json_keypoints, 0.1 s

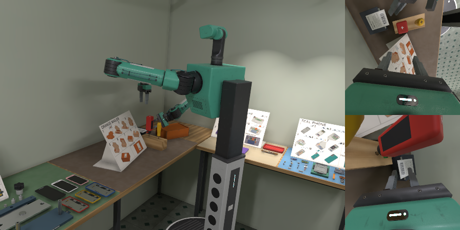R 560 75 133, 59 60 -54, 54 20 82, 30. L 507 200 346, -1 0 -100, -100 7 1, 60. Base. Camera -1085 1370 801, 71 -65 -26, -66 -75 7
{"right": {"points": [489.1, 3.4, 198.2, 546.3, 70.3, 112.9, 573.4, 80.5, 154.0]}, "left": {"points": [507.6, 200.2, 465.6, 467.0, 203.1, 345.8, 547.0, 197.2, 345.4]}, "base": [0.0, 0.0, 0.000]}

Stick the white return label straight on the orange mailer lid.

{"right": {"points": [489.2, 3.0, 196.6, 546.8, 70.2, 111.8, 573.8, 80.3, 153.0]}, "left": {"points": [508.1, 199.6, 465.6, 467.5, 202.4, 345.8, 547.5, 196.5, 345.4]}, "base": [-0.1, -0.1, 0.000]}
